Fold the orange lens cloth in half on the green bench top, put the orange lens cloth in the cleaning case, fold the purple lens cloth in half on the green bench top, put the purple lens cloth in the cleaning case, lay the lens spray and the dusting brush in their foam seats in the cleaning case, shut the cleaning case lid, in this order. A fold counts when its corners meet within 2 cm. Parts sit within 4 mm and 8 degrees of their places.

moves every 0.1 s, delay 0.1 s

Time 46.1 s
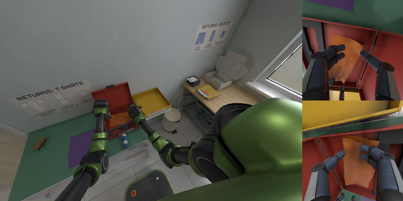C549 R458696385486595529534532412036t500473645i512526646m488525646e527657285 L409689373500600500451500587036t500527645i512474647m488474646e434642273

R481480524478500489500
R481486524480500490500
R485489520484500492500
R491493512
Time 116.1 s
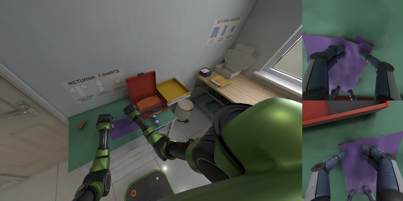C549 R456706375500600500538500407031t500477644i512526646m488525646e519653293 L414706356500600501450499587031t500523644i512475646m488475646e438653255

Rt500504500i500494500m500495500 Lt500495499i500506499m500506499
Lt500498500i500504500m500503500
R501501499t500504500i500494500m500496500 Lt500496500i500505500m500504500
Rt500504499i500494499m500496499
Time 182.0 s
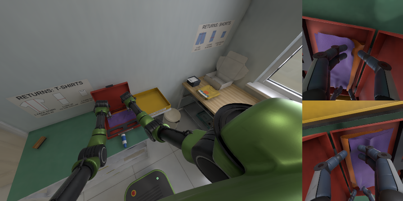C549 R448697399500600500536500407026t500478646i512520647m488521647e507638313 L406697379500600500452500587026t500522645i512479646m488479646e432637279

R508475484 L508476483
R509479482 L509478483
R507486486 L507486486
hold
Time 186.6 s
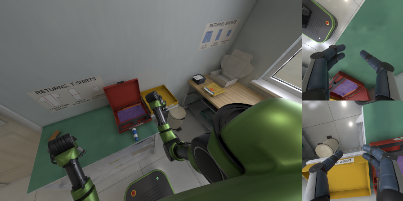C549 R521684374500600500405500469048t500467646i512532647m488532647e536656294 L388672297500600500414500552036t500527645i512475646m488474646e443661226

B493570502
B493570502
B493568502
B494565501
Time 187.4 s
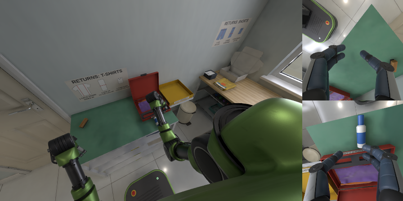C548 R522683374501600500405501469048t500467646i512532647m488532647e537656294 L389672298500600500414500552036t500527645i512475646m488474646e444661226

L503498501 B498521500
hold
hold
hold
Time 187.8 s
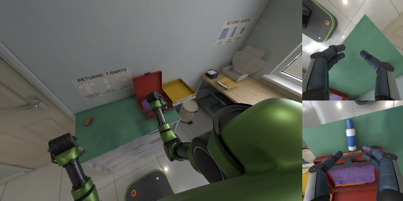C548 R522683375501600500405501469048t500467646i512532647m488532647e535656293 L389672298500600500415500552036t500527645i512475646m488474646e442661225

hold
hold
hold
hold
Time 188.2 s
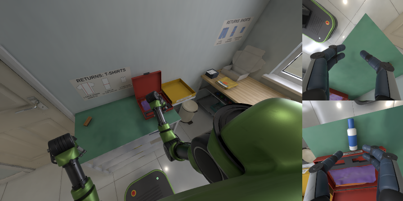C549 R521684374500600500405500469048t500467646i512532647m488532647e533656292 L388672297500600500414500552036t500527645i512475646m488474646e440661224

hold
hold
R502508498
R502517496500501500500
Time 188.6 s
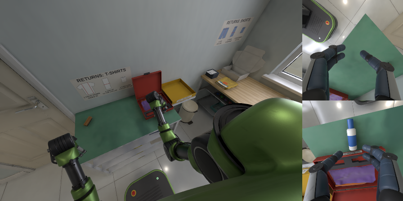C549 R521684374500600500405500469048t500467646i512532647m488532647e534656292 L388672297500600500414500552036t500527645i512475646m488474646e441661224

R502527495
R502529496
R502523497
hold
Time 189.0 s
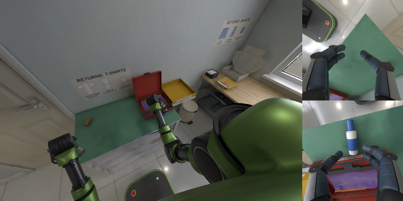C549 R522691373500600499405500469048t500467646i512532647m488532647e535657290 L388672297500600500414500552036t500527645i512475646m488474646e441661224

hold
hold
hold
hold
R500506500
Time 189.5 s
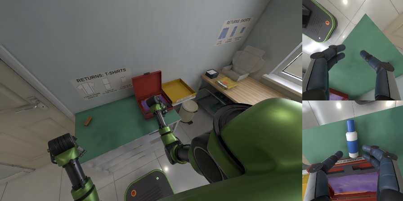C549 R522694373500600500405500469048t500467646i512532647m488532647e535657289 L388672297500600500414500552036t500527645i512475646m488474646e441661224

R500512500501499500500
R500520500500498500500
R500524500
R500524500
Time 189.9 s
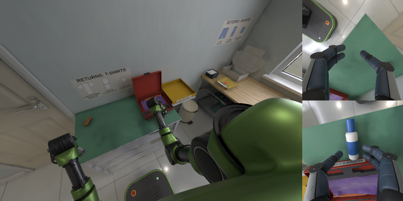C549 R522698373500600500405500468048t500467646i512532647m488532647e535657288 L388672297500600500414500552036t500527645i512475646m488474646e441661224

R500522499
R500515499
hold
hold
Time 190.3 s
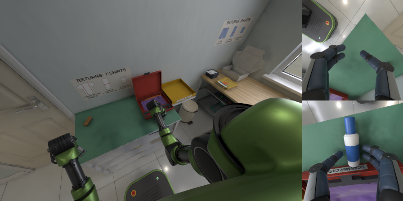C549 R522705373500600499405500468048t500467646i512532647m488532647e536658287 L388672297500600500414500552036t500527645i512475646m488474646e441661224

hold
hold
Rt500505500i500495500m500495500
Rt500512500i500488500m500488500
Rt500512500i500488500m500488500
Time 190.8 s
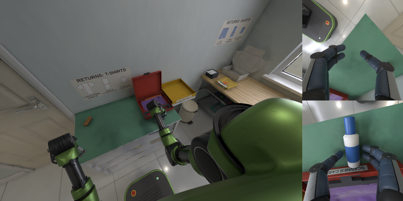C549 R522705373500600500405500468044t500469646i512530647m488530647e536658287 L388672297500600500414500552036t500527645i512475646m488474646e441661224

Rt500505499i500496499m500496499
Rt500501500i500499500m500497500
Rt500506498i500495498m500495498
Rt500512496i500490497m500491497
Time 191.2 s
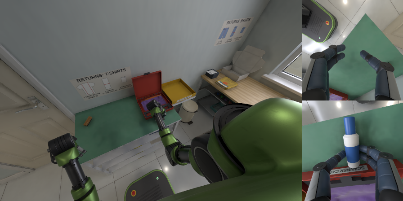C549 R522705373500600500405500468030t500476646i512523647m488523647e536658287 L388672297500600500414500552036t500527645i512475646m488474646e441661224

Rt500518494i500486496m500487496
hold
hold
R498487498i500486496m500487496
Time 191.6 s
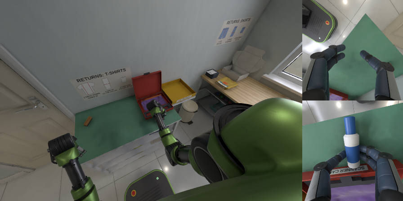C549 R522705373500600500405500468026t500479645i512522647m488522646e536658287 L388672297500600500414500552036t500527645i512475646m488474646e441661224

R494474496500499500500t500515495
R482458490500492501500
R468449482500484501500
R454449474500474501500
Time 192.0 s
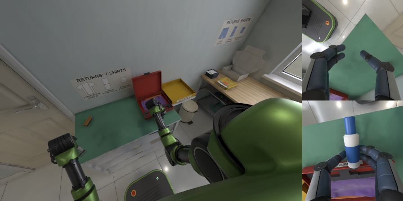C549 R519697372500600500407500464026t500479645i512522647m488522646e535658287 L388672297500600500414500552036t500527645i512475646m488474646e440661224

R445454469499467501500
R439463465498463502500
R435471464498461502500
R432478463498459502500
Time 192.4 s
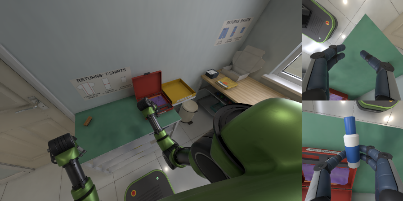C549 R501683363499600499425499434026t500479645i512522647m488522646e533658284 L388672298500600500414500552036t500527645i512475646m488474646e441661225

R431482463498458502500
R430487462498456502500
R429491462497455502500
R429496461497454501500
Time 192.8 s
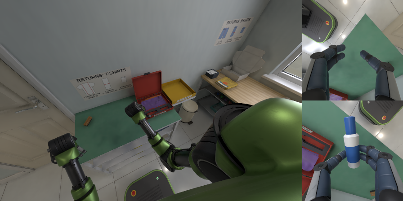C549 R479677351499600496462496408026t500479645i512522647m488522646e528658282 L388672298500600500414500552036t500527645i512475646m488474646e441661225

R431501462497454501500
R437507465497454501500
R445512470497456501500
R460516478498463501500
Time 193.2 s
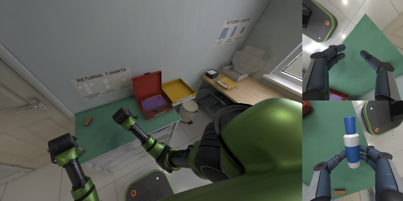C549 R458678340502600493511493401026t500479645i512522647m488522646e523657280 L388672298500600500414500552036t500527645i512475646m488474646e441661225

R474516486498472501500
R487512493499483501500
hold
hold
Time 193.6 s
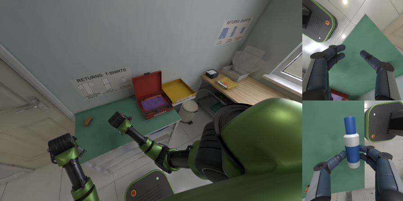C549 R449683336504600492540491409026t500479645i512522647m488522646e521657280 L388672298500600500414500552036t500527645i512475646m488474646e441661225

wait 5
R501500500
hold
hold
hold
hold
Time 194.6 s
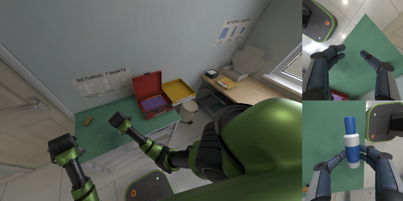C549 R449683336504600492542491410026t500479645i512522647m488522646e521657280 L388672298500600500414500552036t500527645i512475646m488474646e441661225

B502494500
B506484499
B511472499
B515462498
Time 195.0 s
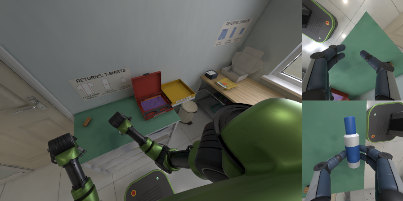C548 R449683337504600493542492409026t500479645i512522647m488522646e522657280 L389672299501600501414500552036t500527645i512475646m488474646e441661225

B519452498
B522445498
B524440498
B524437497
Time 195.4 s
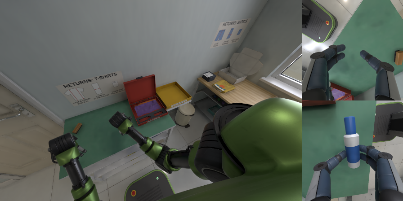C549 R449683336504600492542491409026t500479645i512522647m488522646e519657277 L389672298500600500415500552036t500527645i512475646m488474646e439661222

B524436497
B524437497
B523441497
B520448498
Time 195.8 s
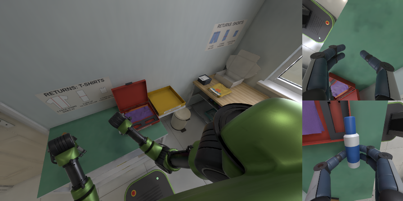C549 R448683336504600492542491410026t500479645i512522647m488522646e519657277 L388672297500600500414500552036t500527645i512475646m488474646e438661222

B517456498
B514465499
B509476499
B504488500
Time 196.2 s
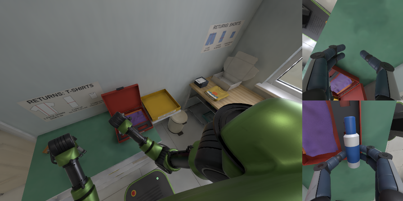C549 R448683335503600492542491410026t500479645i512522647m488522646e520657278 L388671297500600500414500552036t500527645i512475646m488474646e439661222

hold
hold
hold
hold
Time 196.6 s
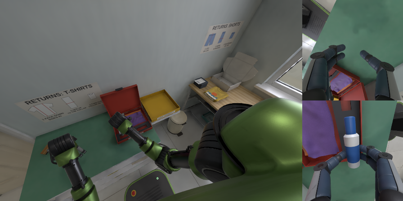C548 R449683336504600492542491410026t500479645i512522647m488522646e522657280 L389672298500600500414500552036t500527645i512475646m488474646e441661225

hold
hold
hold
Rt500514495i500486495
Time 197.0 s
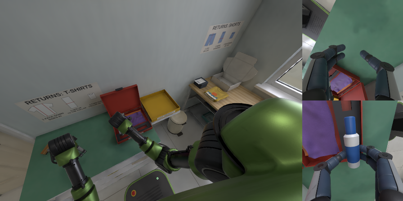C549 R448683336504600492542491410026t500479645i512522647m488522646e521657279 L388672297500600500414500552036t500527645i512475646m488474646e441661224

hold
hold
hold
R500508499
R499516498
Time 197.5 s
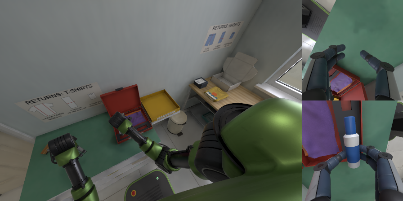C549 R449683336504600492542491410026t500479645i512522646m488522646e521657280 L388672298500600500414500552036t500527645i512475646m488474646e441661225

R498526497
R499528497
R500522497
hold
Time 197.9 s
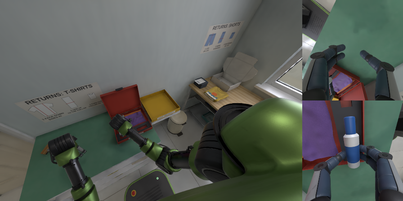C549 R448690335504600492542491410026t500479645i512522646m488522646e523657279 L388672298500600500414500552036t500527645i512475646m488474646e441661225

R501504499
hold
hold
R497505499500499500500
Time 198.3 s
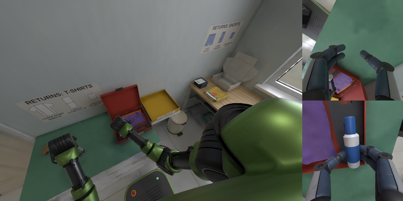C549 R448693335504600492542491410026t500479645i512522646m488522646e524658278 L388672298500600500414500552036t500527645i512475646m488474646e441661225

R494511498
R493516497
R495517498500499500500
R497516499
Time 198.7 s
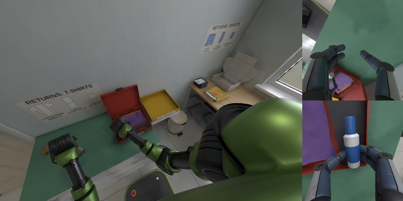C549 R446697335504600492543491410026t500479645i512522646m488522646e523657278 L388672298500600500414500552036t500527645i512475646m488474646e441661225

R499514499
R500510499
R501505499
hold
